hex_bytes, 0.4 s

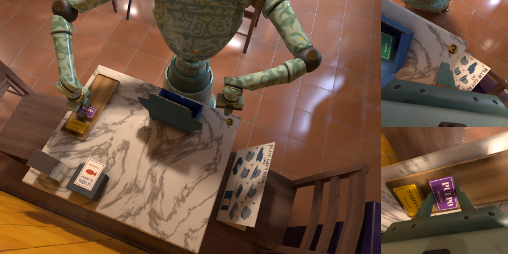R -406 1079 534, 0 100 -1, 36 1 93, 53. L 246 980 499, 10 100 -1, 99 -10 -14, 0. Base. Camera 1857, 8 92 39, 100 -8 0

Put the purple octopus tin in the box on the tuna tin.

7EB8156BB8008008009BB800800800800800800FFF800800800
